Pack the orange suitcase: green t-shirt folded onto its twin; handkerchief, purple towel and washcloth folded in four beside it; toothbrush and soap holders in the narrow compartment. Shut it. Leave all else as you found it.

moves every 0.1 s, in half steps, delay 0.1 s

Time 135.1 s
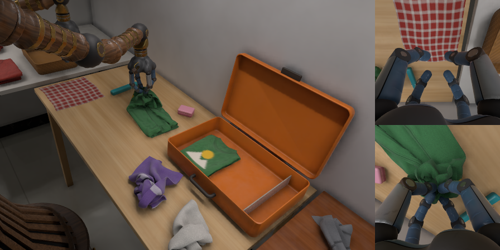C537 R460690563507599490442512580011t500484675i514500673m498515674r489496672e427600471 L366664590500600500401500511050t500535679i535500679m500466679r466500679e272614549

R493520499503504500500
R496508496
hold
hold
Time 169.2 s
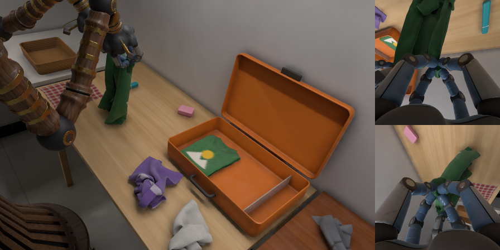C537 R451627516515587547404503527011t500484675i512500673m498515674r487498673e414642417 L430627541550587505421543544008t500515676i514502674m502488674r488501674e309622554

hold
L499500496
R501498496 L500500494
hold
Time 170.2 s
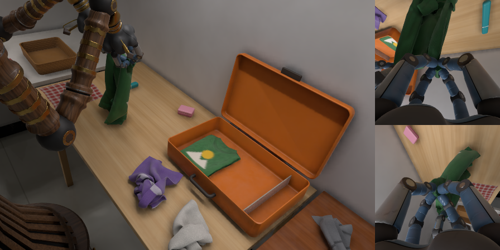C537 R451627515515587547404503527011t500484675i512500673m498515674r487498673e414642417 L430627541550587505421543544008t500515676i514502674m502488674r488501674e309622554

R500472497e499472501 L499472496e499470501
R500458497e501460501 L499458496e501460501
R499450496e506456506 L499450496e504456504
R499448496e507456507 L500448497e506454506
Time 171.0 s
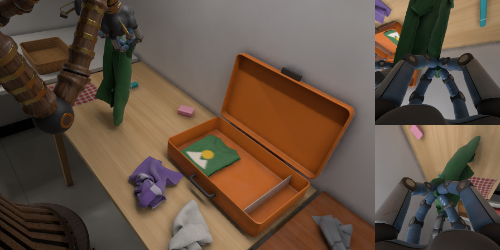C537 R451610515515587547404503527011t500484675i512500673m498515674r487498673e414627418 L430610541549587505421543544008t500515676i514502674m502488674r488501674e310606555

R500458497e501458501 L499458496e500460500
R500460497e501460501 L499458496e500460500
R500460497e503460500 L500458497e501460501
R499460496e501460499 L500460497e501460501
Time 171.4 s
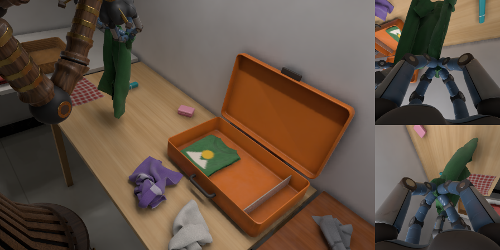C537 R451600516515587547404503527011t500484675i512500673m498515674r487498673e414618418 L430601541550587505421543544008t500515676i514502674m502487674r488501674e310597555

R499464496e497462497 L500466497e497462497
R499478496e494470494 L500478497e494472494
hold
hold
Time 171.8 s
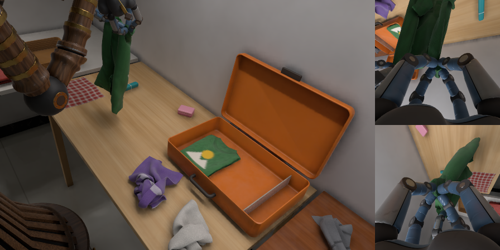C537 R451595515515587547404503527011t500484675i512500673m498515674r487498673e413610417 L430595541550587505421543544008t500515676i514502674m502487674r488501674e309589554

R501496499
hold
hold
hold
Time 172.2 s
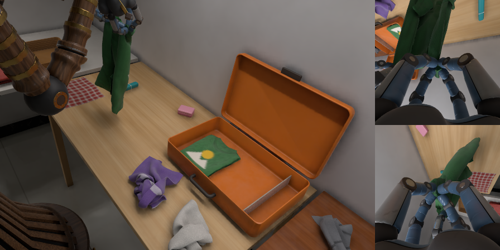C537 R452595516515587547404503527011t500484675i512500673m498515674r487498673e413610417 L430595541549587505421543544008t500515676i514502674m502487675r488501674e309589554

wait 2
L499498496
hold
R499498496 L499498496
R494500494499496501500 L492500492499496501500
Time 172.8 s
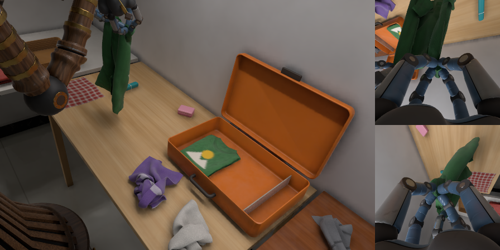C537 R451595516515587547404503527011t500484675i512500673m498515674r487498673e413610417 L430595541550587505421543544008t500515676i514502674m502487675r488501674e309589554

R490502493497492503500 L484502487497494503500
R489500494499490504500e525496494 L480502486496492504500
R487502493497490506500e545494486 L479504487497492506500
R489506492494490506500e552490482 L477504486497492506500
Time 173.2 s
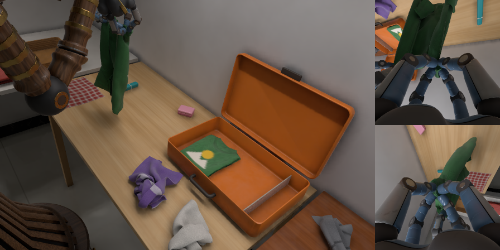C537 R449595515512588546402501522011t500484675i512500673m498515674r487498673e415609416 L427596540548588505418542539008t500515676i514502674m502487675r488501674e308591552

R486508492494488506500e557488480 L477504483494490506500e493494504
R483508492494486506500e557488480 L475506483493490507500e490486516
R482508490493484507500e554486483 L472508483494488508500e489484517
R477510492492482508500e557480486 L466510477492486508500e486484517
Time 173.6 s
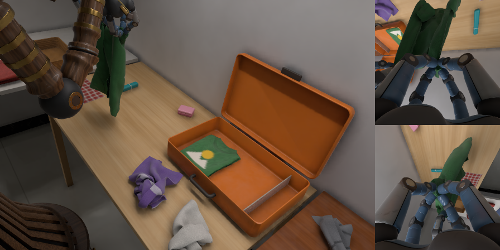C537 R446597514505590543401499514011t500484675i512500673m498515674r487498673e426607412 L422597537544590505414540532008t500515676i514502674m502487675r488501674e306590552

R475516492489478511500e559478489 L459514473490484510500e479482518
R472518492487476513500e558476493 L456516473489482511500e477480520
R472516492487476510500e552474499 L458516472486482511500e477480517
R470516493487476510500e550474504 L458518472484482510500e475480514
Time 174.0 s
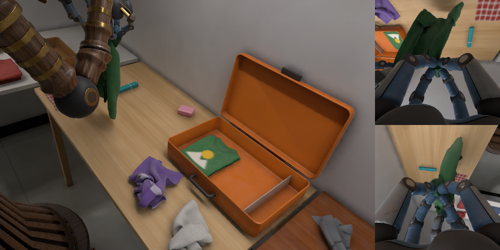C537 R440601513492593536400493498011t500484675i512501673m498515674r487498673e438603409 L413601532537593504408536518008t500515676i514502674m503487675r488500674e301586556

R472518494486476511500e545474508 L458518472484482510500e472480514
R472520494484476510500e541474513 L459520473484484510500e470480513
R473520496486478509500e537472514 L463520475486484509500e469478511
R476518496487480507500e538472513 L467518479487486507500e470474516
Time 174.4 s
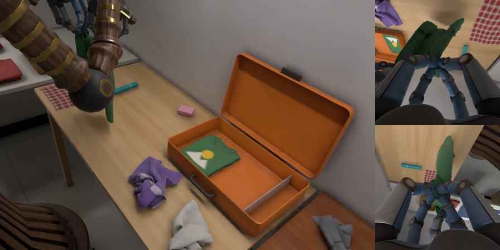C537 R433606511481596523403485482011t500484675i512501673m498515674r487498673e447598410 L404605526530595498405530501008t500515676i514502674m503487675r488500674e293582558

R482514496489484506500e540470511 L472516480486488506500e473472518
R486510497490488504500e533474510 L480512483490492504500e479486507
R489508497494492503500e523480508 L487508487493494501500e487500496
R493504496497496503500e513490504 L492504492496496501500e494504494
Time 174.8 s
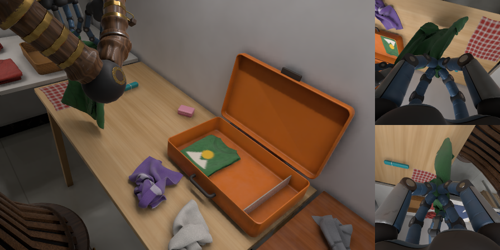C537 R429609511475596511406479472011t500484675i512501673m498515674r487498673e455592412 L397609522527596493404526489008t500515676i514502674m503487675r488500674e287578560

hold
hold
hold
hold
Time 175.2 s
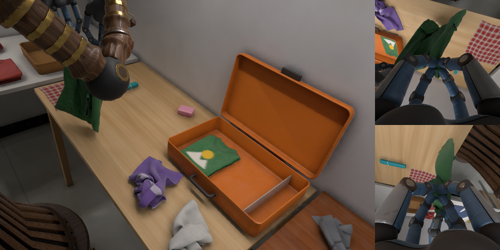C537 R428610511474596509407478470011t500484675i512501673m498515674r487498673e456591413 L396610522526596491404525487008t500515676i514502674m503487675r488500674e285578559

L500498497
hold
hold
hold
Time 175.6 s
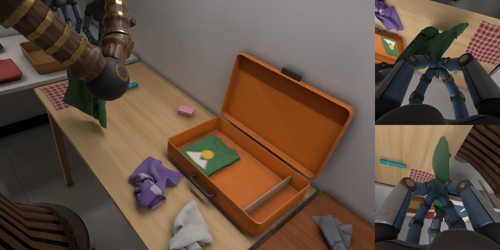C537 R428610511474596509407478470011t500484675i512501673m498515674r487498673e456591413 L396610522526596491404525487008t500515676i514502674m503487675r488500674e286578560

hold
hold
hold
R503506500500498500500e510492501 L501506499
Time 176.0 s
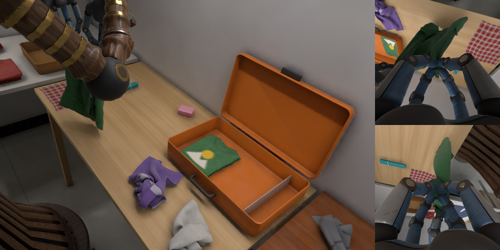C537 R428610511474596509407478470011t500484675i512501673m498515674r487498673e456591413 L396610522526596491404525487008t500515676i514502674m503487675r488500674e286578560

R507514504500496500500e518486499 L506514500500498500500
R513520507500496500500e527478496 L510520504500496500500
R516524510501496499500e533472496 L513524507500496500500
R518530513e535472496 L517530508500496500500
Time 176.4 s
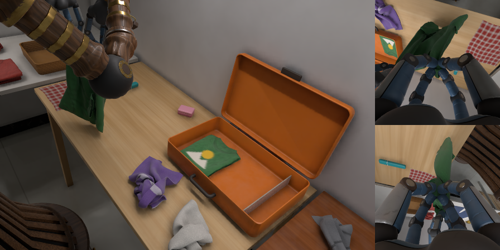C537 R429613512474596508408478468011t500484675i512501673m498515674r487498673e460588412 L398613523526596491404525485008t500515676i514502674m503487675r488500674e286579559

R520534514e534472497 L521534513
R523536514503502500500e527476493 L524536518503502500500
R525536514506506500500e513490490 L525538523504506499500
R528536514507510499500 L528538523507508496500
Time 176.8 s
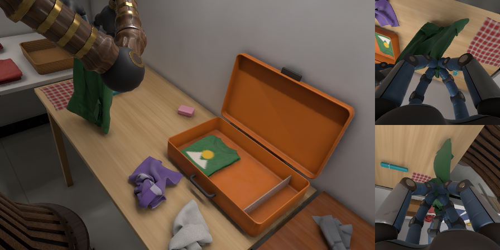C537 R434621516474596509408478468011t500484675i512501673m498515674r487498673e467582411 L402621526526596492404525485008t500515676i514502674m503487675r488500674e287580558

R527538513508512497500 L531536525510508496500
R527536513510514496500 L531536528510510496500
R527536513510516496500 L533536530510512496500
R525536514510516496500 L533534530508514494500
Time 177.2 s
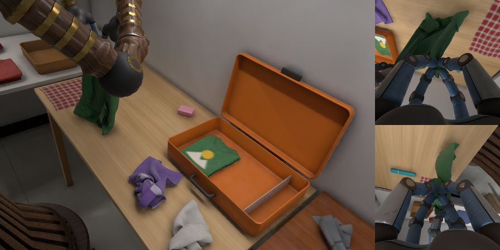C537 R441630520477596516405481475011t500484675i512501673m498515674r487498673e465585407 L410630533528596496404527493008t500515676i514502674m503487675r488500674e290580559

R525536514510516496500 L534534531508514494500
R525534514510514496500e473524490 L535534530507512496500
R528534514507514496500e473524496 L534534528507512496500
R527536516507514496500e482516499 L534534528507512496500
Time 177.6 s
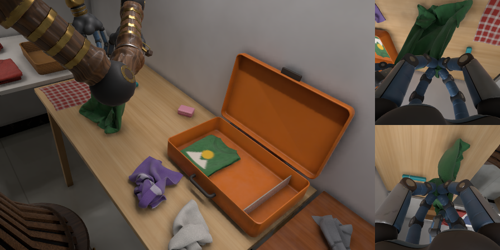C537 R447638525482595525402485485011t500484675i512500673m498515674r487498673e460590404 L418638540530595498405530504008t500515676i514502674m503487675r488500674e294579562

R525534517507514496500 L534534531506512494500
R524534516504514496500 L534532531506512494500
R524534516504514496500 L534532531506512497500
R525534517507516496500 L535534530504512496500
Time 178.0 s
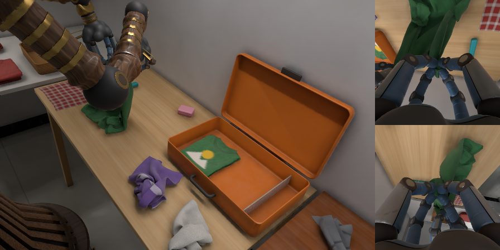C537 R453647529487595530401488495011t500484675i512500673m498515674r487498673e457593404 L426647548533595499407532515008t500515676i514502674m503487675r488500674e299578564

R527532516507516496500 L535534530504512496500
R525532517504516496500 L537532531504514496500
R524532518504516496500 L537530531504514496500
R523530517504514496500 L534528531504512496500
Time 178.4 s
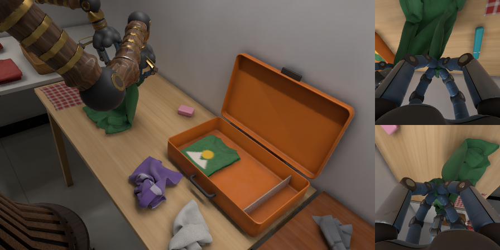C537 R459655534493594534401490506011t500484675i512500673m498515674r487498673e454594406 L434655555534594498409534525008t500515676i514501674m503487675r488501674e306577565

R521528516504514496500 L531526528504512496500
R518522513504514496500 L528522523504512496500
R516518510503512497500 L523518520503510497500
R513514507501508499500 L517512514503506497500e524492507
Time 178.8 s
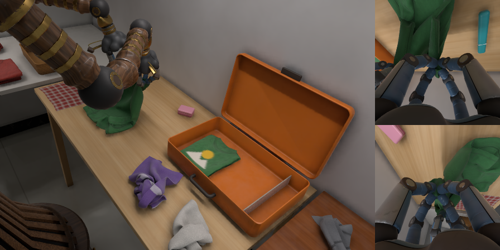C537 R464661538499593537402492517011t500484675i512500673m498515674r487498673e452595408 L442661562536593497413535535008t500515676i514501674m502487675r488501674e313576567

R507508504501506499500 L513508510503504497500
R501504501 L507504504
hold
R500498497501500499500
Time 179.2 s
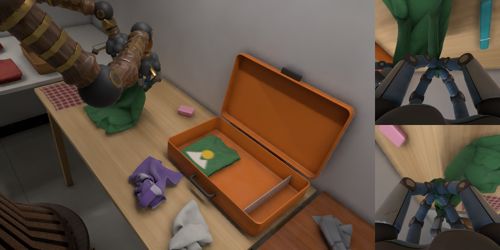C537 R466664540501593537403493521011t500484675i512500673m498515674r487498673e452595410 L445664565537593496415535538008t500515676i514501674m502487675r488501674e317575568

hold
hold
hold
hold
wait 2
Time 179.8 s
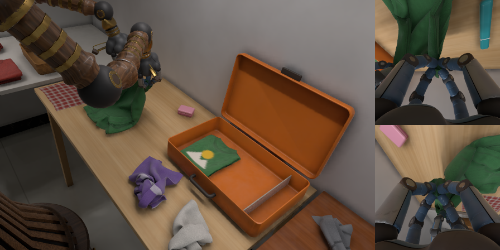C537 R466664540502593537403493521011t500484675i512500673m498515674r487498673e452595410 L445664565537593496415536538008t500515676i514501674m502487675r488501674e316575568

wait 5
R503500503501498499500 L501500504501500499500
R507502513503498497500 L504502510503498497500
R513504524504496496500 L507506518504494496500
R517508531504496496500 L510508527504492496500
R520508537506494494500 L514508531506492494500
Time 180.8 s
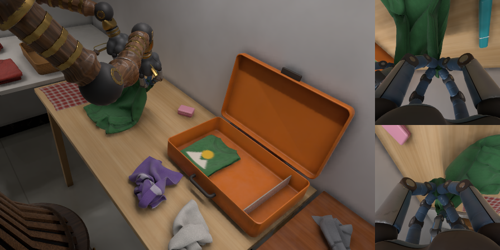C537 R468665543503592539402495519011t500484675i512500673m498515674r487498673e453594412 L446665568539592499415537537008t500515676i514501674m503487675r488501674e316576567

R520508537507494493500 L514510531508490494500
R520508537507494493500 L513510530508490494500
R520510537507494493500 L513510530508492494500
R520508537507494493500 L513508530508492494500
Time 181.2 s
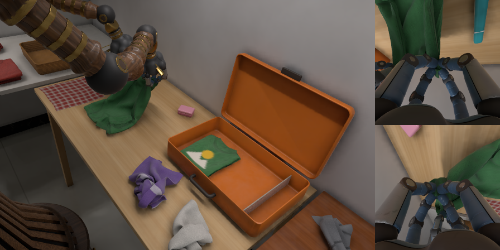C537 R473668553505590542401498514011t500484675i512500673m498515674r487498673e454590420 L449668576542590506414538533008t500515676i514501674m503487675r488501674e318578565

R518506533507494493500 L513506527506490494500
R513506524506496494500 L509506520506492494500
R509502514504498496500 L504504513506496497500
R503500506 L501500504
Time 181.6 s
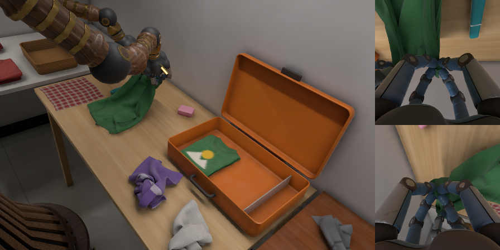C537 R477670561507589546401502510011t500484675i512500673m498515674r487498673e455586426 L452670582545588512413540529008t500515676i514501674m503487675r488501674e319580563

hold
L500498497
hold
hold
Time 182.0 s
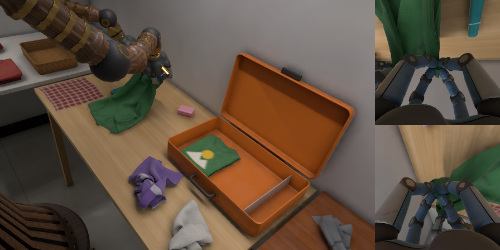C537 R478670562508588547401503510011t500484675i512500673m498515674r487498673e455586427 L452670583545588514413540529008t500515676i514501674m503487675r488500674e320580563

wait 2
R500500497 L500500497
R500510497e504506507 L500510497e508508506
R499524496e504522507 L499524496e507524504
R499538496e501534507 L499538496e507538501
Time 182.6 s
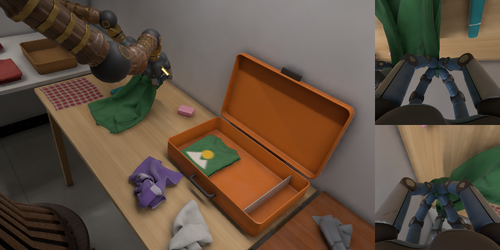C537 R478672562508588547401503510011t500484675i512500673m498515674r487498673e455587428 L452672583545588514413540529008t500515676i514501674m503487675r488500674e320581563

R500546497e499538510 L500548497e510542499
R500550497e496538510 L500550497e510544499
R500542497e497538508 L500542497e507542499
R499538496e499536507 L499536499e506540500
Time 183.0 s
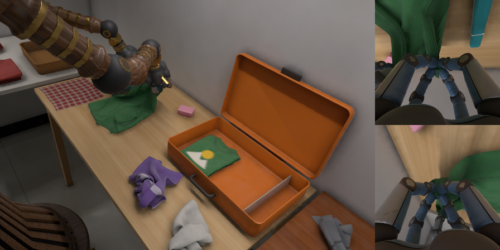C537 R478683562508588547401503510011t500484675i512500673m498515674r487498673e455596428 L453683583545588513413540529008t500515676i514501674m503487675r488500674e321591563

R499534496e501534507 L497534497e507538501
R500534497e501534507 L499536496e507538501
R500536497e500536508 L500536497e507538501
R500536497e499536507 L500536497e507538501
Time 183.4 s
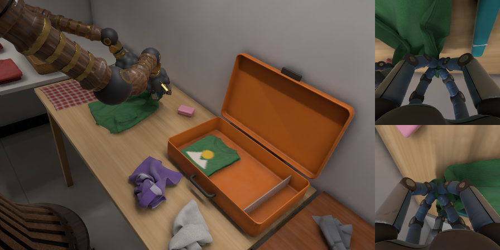C537 R478692562508588547401503510011t500484675i512500673m498515674r487498673e455605428 L452692583545588514413540529008t500515676i514501674m503487675r488500674e320600563

R500530497e501536504 L500530497e506536503
R497518497e504526504 L500516497e504526504
L499502499e506510503
Le507498501
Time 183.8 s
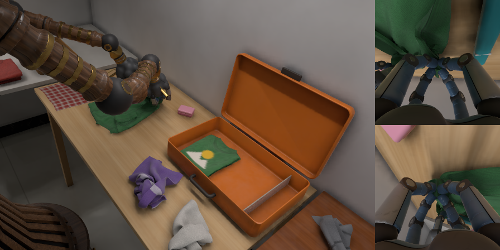C537 R477698562508588547401503510011t500484675i512500673m498515674r487498673e455613427 L453698583545588514413540529008t500515676i514501674m503487675r488500674e320607563

hold
hold
R500498497 L500500497
hold
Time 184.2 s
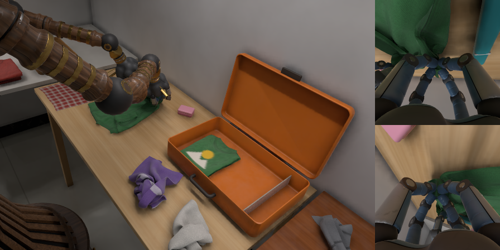C537 R477697562508588547401503510011t500484675i512500673m498515674r487498673e455613427 L452697583545588514413540529008t500515676i514501674m503487675r488500674e320607564

hold
R506500503 L504500501
R510504510497498500500 L508502508500498503500
R514506517496498501500 L514506517499498504500
R518508524496498501500 L518510524499498504500
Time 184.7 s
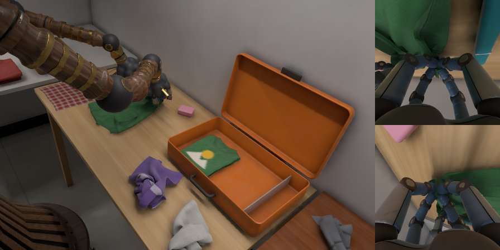C537 R479698563507588546400503509011t500484675i512500673m498515674r487498673e456611430 L453698584545588514413539529008t500515676i514501674m503487675r488500674e322607564

R521508527494498500500 L520510525500496506500
R521508527494498500500 L520508525500496506500
R520506525496498499500 L520506525500498506500
R520504523496498499500 L520504523499498504500
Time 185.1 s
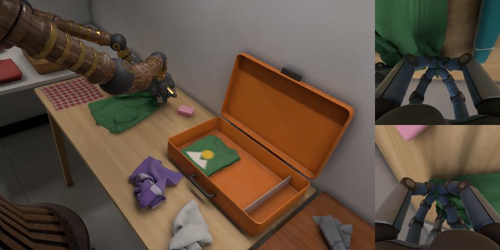C537 R484701569505590542400503507011t500484675i512500673m498515674r487498673e454604443 L458701591540590514411536526008t500515676i514501674m503487675r488500674e331605565

R516504518496498499500 L514504517500498503500
R510500513 L508502511500498503500
R503496503499500499500 L504498504
hold
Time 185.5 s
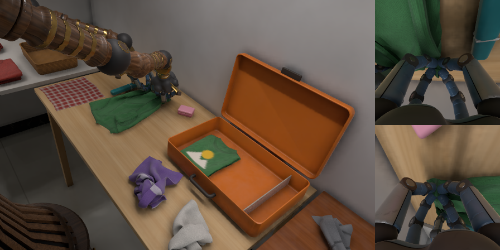C537 R487703575505592540400503506011t500484675i512500673m498515674r487498673e449596456 L461703595537592513409534525008t500515676i514501674m503487675r488500674e338602565

hold
L500498497
hold
hold
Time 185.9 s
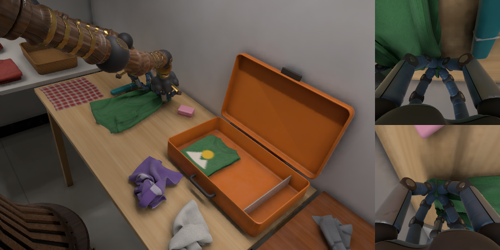C537 R488702575505592539400503506011t500484675i512500673m498515674r487498673e449595457 L462702595537592513409533525008t500515676i514501674m503487675r488500674e339602565

hold
R496494493 L499498499
hold
R497494492
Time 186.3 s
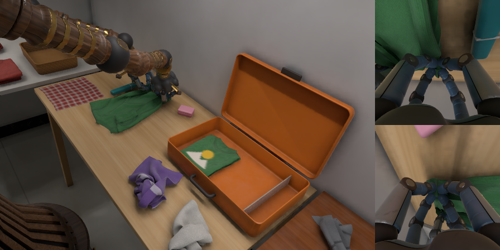C537 R487702575506592539400504506011t500484675i512500673m498515674r487498673e449595457 L462703596537592513409533525008t500515676i514501674m503487675r488500674e339602565

hold
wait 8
Lt500485491i480499487m497522485r520500486
Lt500495496i491499494m497510493r508500494
Lt500510501i510499502m497490501r489500502
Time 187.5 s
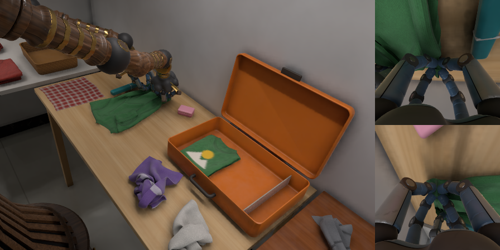C537 R487702574506592539400503506011t500484675i512500673m498515674r487498673e449596456 L462703596537592513409533525008t500515676i514502674m503487675r488500674e339602565

Lt500519503i520498505m497479504r478499505
Lt500520504i523498506m498477505r476499506
Lt500511502i515499504m500484504r484499504
Li505500501m500494501r494500501
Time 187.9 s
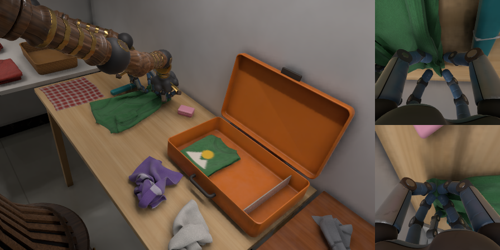C537 R487702574506592539400503506011t500484675i512500673m498515674r487498673e449596456 L462703596537592513409533525047t500534679i532500678m500468678r468500679e339602565

hold
Lr501500500
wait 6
L499496496
hold
R497496494
hold
hold
L500488497
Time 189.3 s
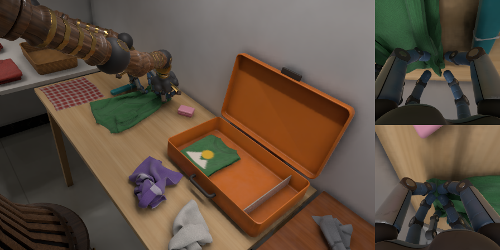C537 R487702574506592539400503506011t500484675i512500673m498515674r487498673e449596456 L461702595537592513409533525051t500535679i535500679m500465679r465500679e338602565

L500476497e504486510
L496464496
L493456496
L492454492500500503500
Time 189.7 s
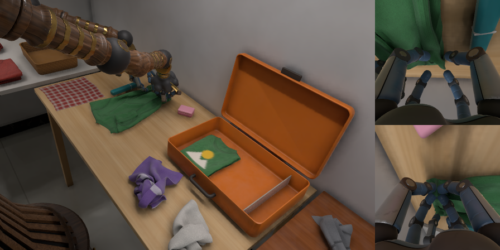C537 R487702574505592539400503506011t500484675i512500673m498515674r487498673e449596456 L461698595537592513409533525051t500535679i535500679m500465679r465500679e337600567

L487458490499502507500
L476464484497502511500
L463468475497502517500
L448472468494502520500e492476517
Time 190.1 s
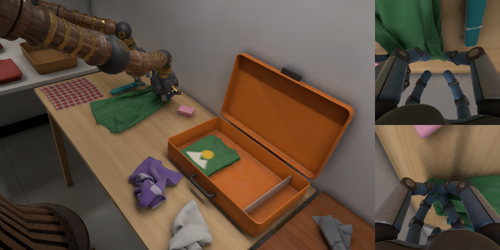C537 R487702574505592539400503506011t500484675i512500673m498515674r487498673e449596456 L458689593533593512408529525051t500535679i535500679m500465679r465500679e334597570

L435476463494502520500e483478517
L429480458496502521500e479486513
L428484456496502521500e480490511
L431490456494502520500e482492507
